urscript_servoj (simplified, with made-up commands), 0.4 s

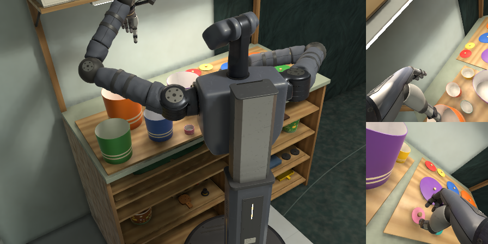R joints 85 42 -98 121 -135 71 -103, 501 -97 62, 0 0 -100, 98 21 0, 20, tips 15 22 125, 16 71 126, 6 44 74, -10 40 66, -21 39 60. L joints 117 60 -74 97 86 -98 36, 520 321 405, 0 0 -100, -100 0 0, 96, tips 15 12 123, 21 -106 124, 4 -106 125, -13 -107 122, -28 -104 102. Torso joints 643. Base. Camera -1043 350 1056, 80 -11 -59, -18 -98 -6
right: servoj([1.4911, 0.7344, -1.7087, 2.1131, -2.3576, 1.2337, -1.8017])
right: rq_move(201)
right: set_thumb([0.015, 0.022, 0.125])
right: set_index([0.016, 0.071, 0.126])
right: set_middle([0.006, 0.044, 0.074])
right: set_ring([-0.010, 0.040, 0.066])
right: set_little([-0.021, 0.039, 0.060])
left: servoj([2.0435, 1.0424, -1.2978, 1.6852, 1.4985, -1.7026, 0.6266])
left: rq_move(0)
left: set_thumb([0.015, 0.012, 0.123])
left: set_index([0.021, -0.106, 0.124])
left: set_middle([0.004, -0.106, 0.125])
left: set_ring([-0.013, -0.107, 0.122])
left: set_little([-0.028, -0.104, 0.102])
set_torso([0.643])
set_base([0.000, 0.000, 0.0000])

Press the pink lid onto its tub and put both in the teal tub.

right: servoj([1.4877, 0.7369, -1.7106, 2.1133, -2.3629, 1.2308, -1.8006])
right: rq_move(215)
right: set_thumb([0.015, 0.028, 0.125])
right: set_index([0.015, 0.067, 0.126])
